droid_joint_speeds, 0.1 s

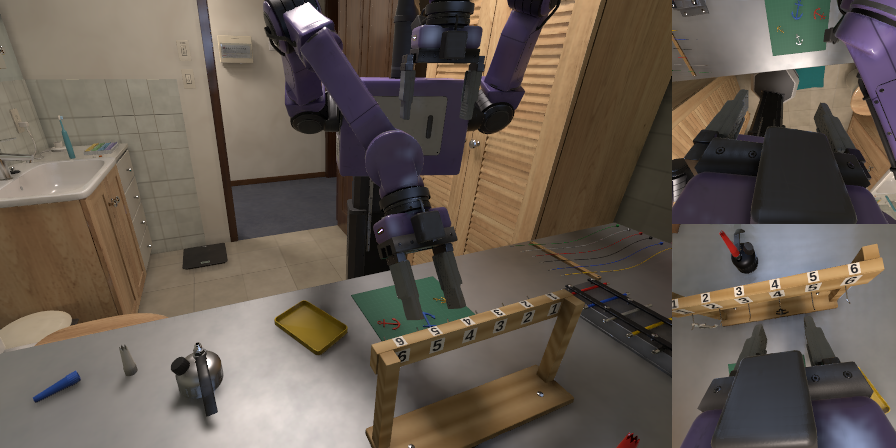R joints 134 7 26 92 -68 -19 60, 658 -87 126, 61 19 -77, 29 -96 0, 54. L joints 156 0 52 81 12 -101 83, 422 -33 338, 0 0 -100, 0 -100 0, 94. Torso joints 763. Camera 997 -242 406, -90 7 -43, 7 100 1

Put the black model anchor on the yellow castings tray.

[-0.18, -0.07, 0.00, -0.19, 0.01, 0.02, -0.03, 0.66, 0.00, 0.00, 0.00, 0.00, 0.00, 0.00, 0.00, 0.00, 0.000]
